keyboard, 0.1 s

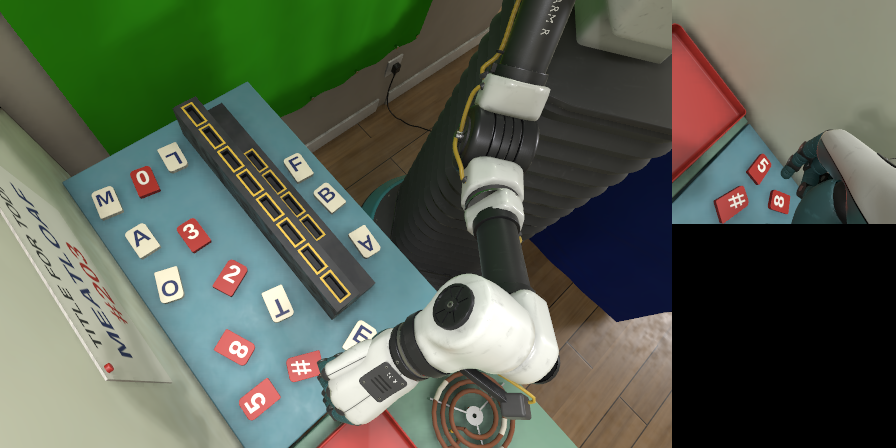R 78 557 15, -16 96 23, -69 6 -72, 31, tips 15 15 124, 15 79 125, 6 43 75, -10 40 67, -21 39 59. Base. Camera 738, 10 92 38, 99 -11 0

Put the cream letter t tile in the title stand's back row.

> a19 f10 w9 i1 e3 j2
